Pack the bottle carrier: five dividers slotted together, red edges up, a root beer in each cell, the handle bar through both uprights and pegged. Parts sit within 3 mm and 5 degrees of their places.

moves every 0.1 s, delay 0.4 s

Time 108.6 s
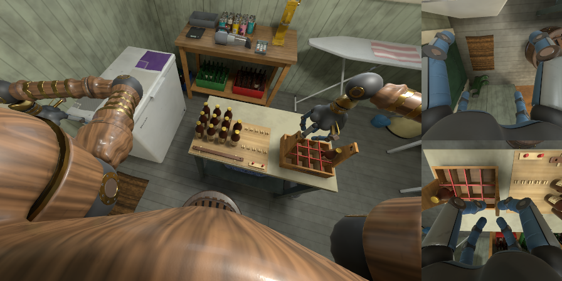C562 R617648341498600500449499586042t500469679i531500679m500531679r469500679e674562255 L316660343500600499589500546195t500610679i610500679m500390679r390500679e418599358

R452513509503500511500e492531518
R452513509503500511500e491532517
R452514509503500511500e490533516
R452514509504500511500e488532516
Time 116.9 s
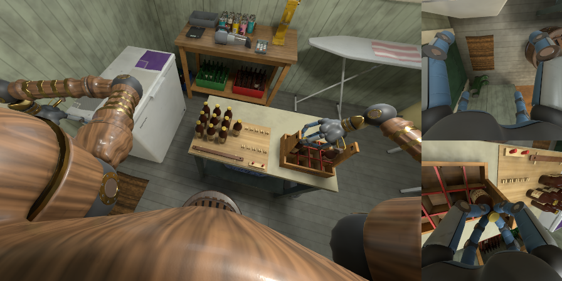C562 R629670341459591511455470584021t500481677i520499678m499522677r479500678e672590231 L316659343500600499589500546195t500610679i610500679m500390679r390500679e418599358

R500501498e500501502
Re500502503
hold
hold
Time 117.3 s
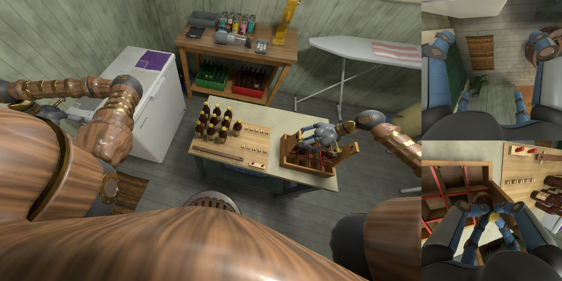C562 R629678341459591511455470584022t500481677i520499678m500522677r480500678e671592232 L316660343500600499589500546195t500610679i610500679m500390679r390500679e418599358

R501499499
R501497498
R501497498501500501500
R501497498502500501500
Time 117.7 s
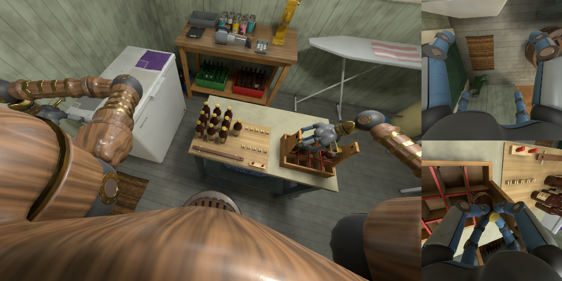C562 R629677341460591511455470584022t500481677i520499678m500522677r480500678e672592232 L316659344500600499589500546195t500610679i610500679m500390679r390500679e418599358

R500499498
R500501498
hold
Rt500523485i463502474m508473483r534494477
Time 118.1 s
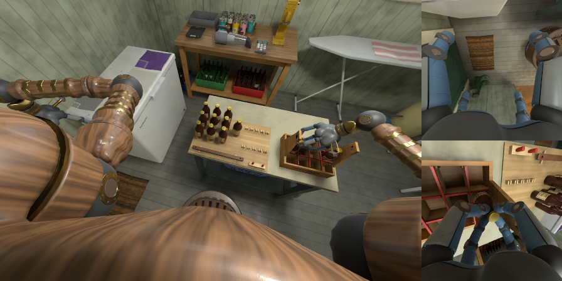C562 R629677341459590512455469584022t500481677i520499678m499522677r479500678e671593231 L316659343500600499589500546195t500610679i610500679m500390679r390500679e418599358

R500501499
hold
R500502499t500517490i471501482m504479488r526497484
Rt500506497i489500495m502492497r509498496
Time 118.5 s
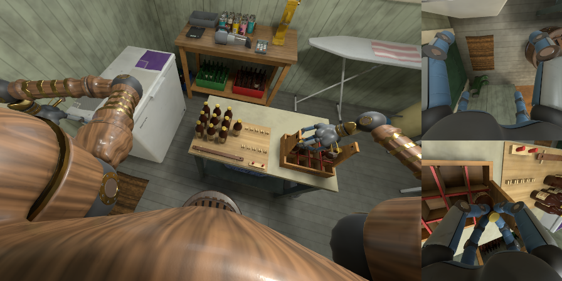C562 R629677341459590512455468584021t500481677i520499678m500522677r480500678e671593230 L316659344500600499589500546195t500610679i610500679m500390679r390500679e418599358

Rt500499500i500499500m501500500r499500500
Rt500499500i501500500m500501500
Rt500498499i501500499m500501499r498499499
R500501498t500498500i501500499m500501499r498499500
Rt500493500i506500499m500505499r493499500
Rt500493502i509500500m500508501r492500501
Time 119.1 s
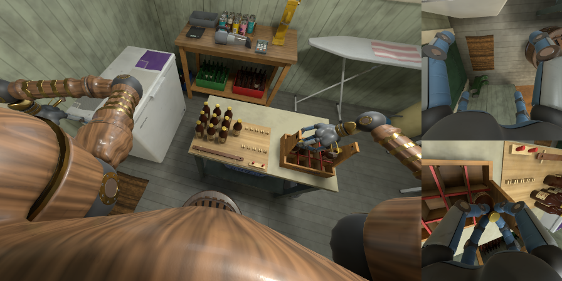C562 R630677341459590512455468584025t500479677i522500679m500524678r478501678e671593231 L316659344500600499589500546195t500610679i610500679m500390679r390500679e418599358

Rt500494501m500509501
Rt500496501i504500501m500508502r497500501
Rm501507501
Rm502506502
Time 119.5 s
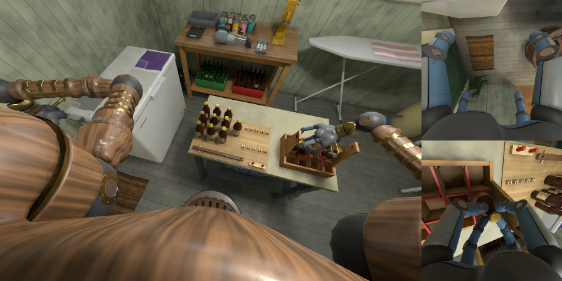C562 R629678341459590512455469584036t500473678i527500678m500529677r472500678e671593230 L316659344500600499589500546195t500610679i610500679m500390679r390500679e418599358

R499498500500500500500
hold
R500497499m503502501
R504488497m503501501
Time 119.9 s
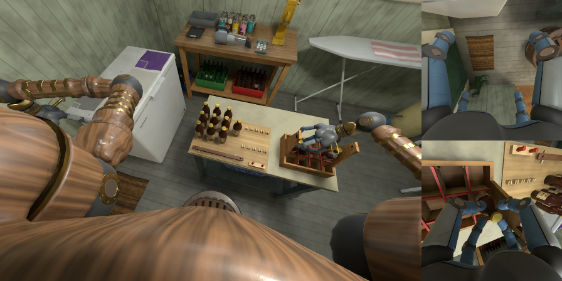C562 R629678341459590512456468584046t500470679i531500679m499535678r469500679e671593230 L316659344500600499589500546195t500610679i610500679m500390679r390500679e418599358

R508476496e504484499
R509462496500500498500m500497500e506475500
R506452498499500497500m499495499e507470503
R497450501498500495500m499494499e508464510
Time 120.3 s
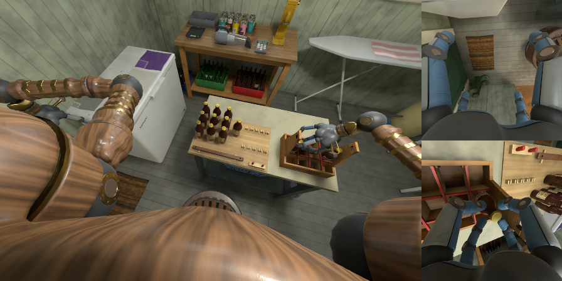C562 R630676341459590512456468584048t500469679i531500679m500537679r469500679e671593230 L316659343500600499589500546195t500610679i610500679m500390679r390500679e418599358

R485453506498500494500e507464518
R470468513498500494500e504473531
R457485518497499494500
R451497520498499494500
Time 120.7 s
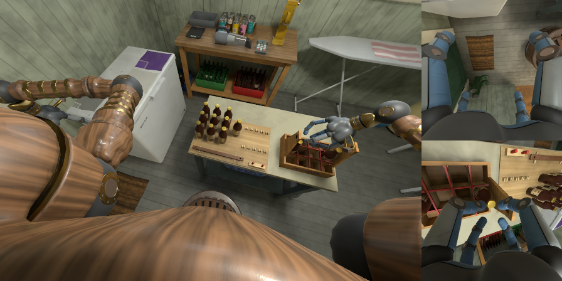C562 R632657340463592511455472584044t500469679i531500679m501533679r469500679e674579230 L316659344500600499589500546195t500610679i610500679m500390679r390500679e418599358

R450503521498500495500e496494551
R450506520498500495500e492495556
R450507520499500495500e488499557
R451509519499500495500e484500558
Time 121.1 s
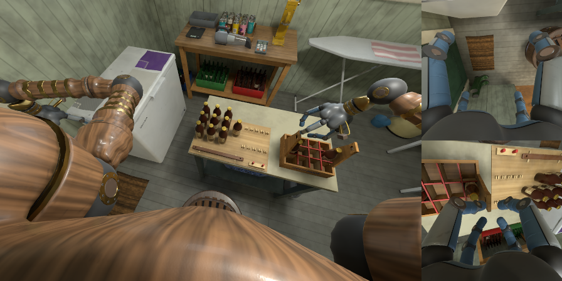C562 R619648346472596508452479585042t500469679i531500679m500531679r469500679e675571241 L316660344500600499589500546195t500610679i610500679m500390679r390500679e418599358

R451510519499500495500e480501559
R451510520499500495500e476502559
R452509520499500495500e471502559
R452510520499500495500e467505557
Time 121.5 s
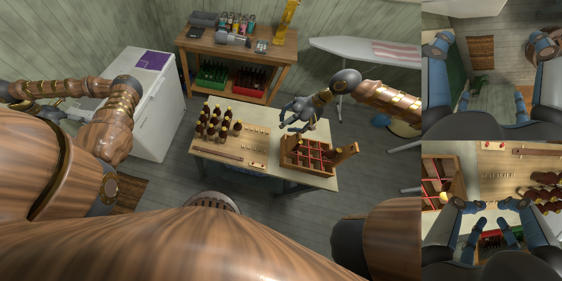C562 R594652356481598505450486586042t500469679i531500679m500531679r469500679e670568270 L316659343500600499589500546195t500610679i610500679m500390679r390500679e418599358

R451510519499500494500e463506556
R452510519499500494500e459505554
R453511519499500495500e456506550
R455515518499500496500e456508544
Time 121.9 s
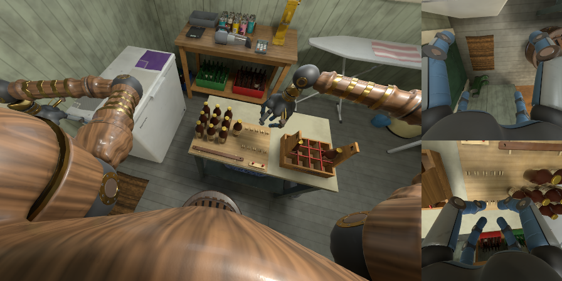C562 R572657365489599502450493586042t500469679i531500679m500531679r469500679e658569296 L316660343500600499589500546195t500610679i610500679m500390679r390500679e418599357

R461520515500500496500e458510537
R477521509
R492518503501499499500
R500510499
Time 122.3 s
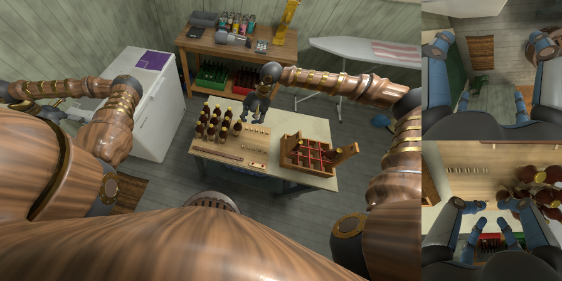C562 R552663374498600499449500586042t500469679i531500679m500531679r469500679e639571317 L316660343500600499589500546195t500610679i610500679m500390679r390500679e419599357

R502503498
hold
hold
hold
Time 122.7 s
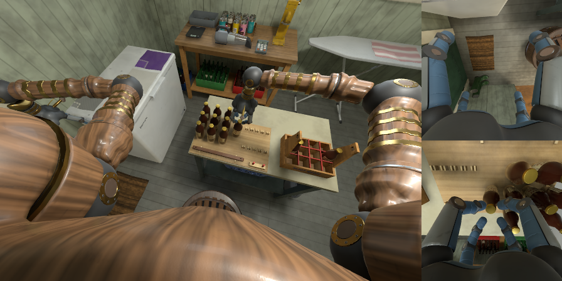C562 R545670377501600499449501586042t500469679i531500679m500531679r469500679e631575323 L317660343500600499589500546195t500610679i610500679m500390679r390500679e419599357

hold
R502499498
hold
hold
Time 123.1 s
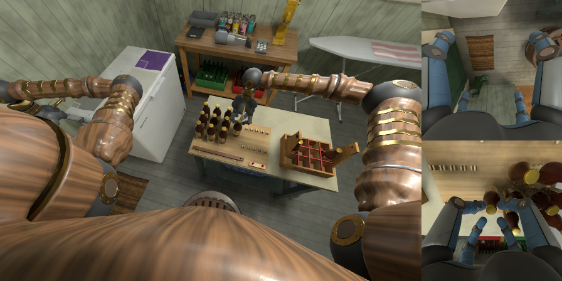C562 R545671377500600500449501586042t500469679i531500679m500531679r469500679e631575323 L317660343500600499589500546195t500610679i610500679m500390679r390500679e419599357

hold
hold
R501511499t500504500i494500500m500495500r505500500
R502521498500501501500
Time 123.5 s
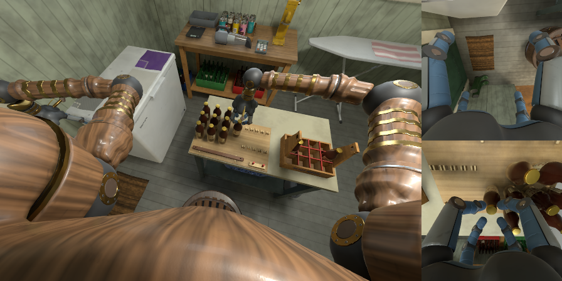C562 R545671377500600500449501586042t500469679i531500679m500531679r469500679e631575323 L317660343500600499589500546195t500610679i610500679m500390679r390500679e419599357

R501517498t500504500i494500499m500495500r506500500
R501508499t500504500i494500499m500495500r506500500e497502502
R501503498t500504500i494500500m500495500r506500500e495499504
Rt500504500m500495500r506500499e497501502
Rt500504500i495500500m500495500r506500499
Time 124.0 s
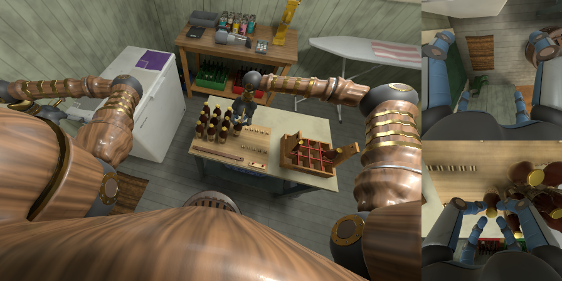C562 R546676376500600499449501586035t500473679i527500679m500527679r473500679e631580322 L317660343500600499589500546195t500610679i610500679m500390679r390500679e419599357

R501499499500500500500t500504500i500500499m500499499r501500499
Rt500501500i497500499m500497499r503500499
Rt500509495i483500491m500484491r517500491
Rt500518489i470500482m499470482r530500482
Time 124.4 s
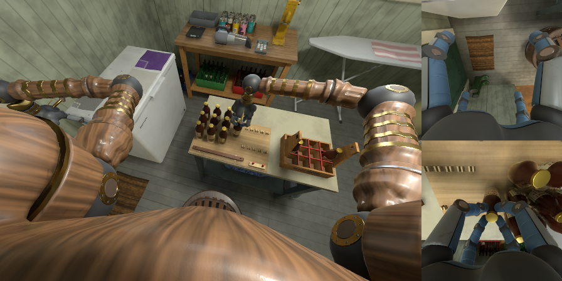C562 R546678376500600499449500586026t500477679i522500680m500523679r478500680e631579322 L317660343500600499589500546195t500610679i610500679m500390679r390500679e419599357

Rt500524484i462500473m499463474r538500473
Ri463501474
R501497499r537501474
R501487499
R503476499m500464475
R515467497
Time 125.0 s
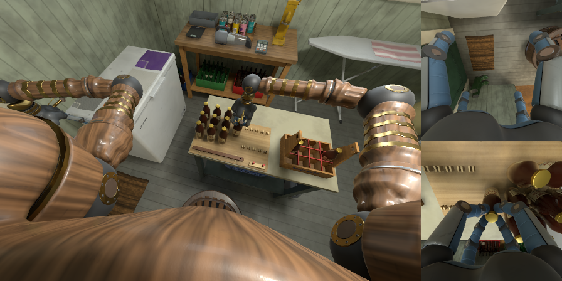C562 R546678376500600499449501586020t500481678i520499679m500520678r480499679e631579322 L317660343500600499589500546195t500610679i610500679m500390679r390500679e419599357

R528464496
R540471495e526481480
R548482494e527486476
R552488494e527490473
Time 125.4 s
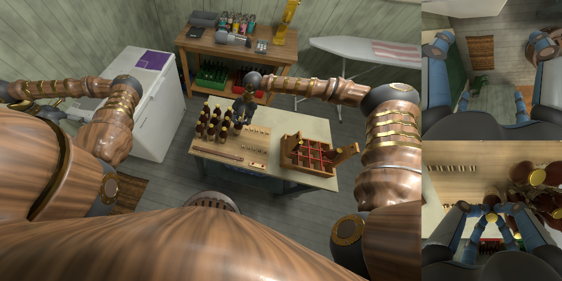C562 R547672376500600499449500586020t500481678i520500679m500520678r480499679e634575321 L317660343500600499589500546195t500610679i610500679m500390679r390500679e419599357

R551488494e525489473
R550488494e523489473
R550487494e522492471
R550487494e519493473
